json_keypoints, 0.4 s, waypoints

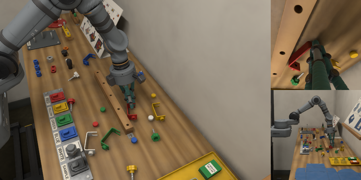R 601 -3 19, 14 -20 -97, 37 92 -14, 7. Base. Camera 318 -529 672, 36 63 -69, 89 -46 4
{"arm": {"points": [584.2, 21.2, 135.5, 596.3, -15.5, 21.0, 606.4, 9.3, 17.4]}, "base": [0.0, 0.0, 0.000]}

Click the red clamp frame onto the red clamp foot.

{"arm": {"points": [606.8, 25.4, 155.9, 624.7, 2.2, 39.1, 632.2, 20.7, 38.3]}}
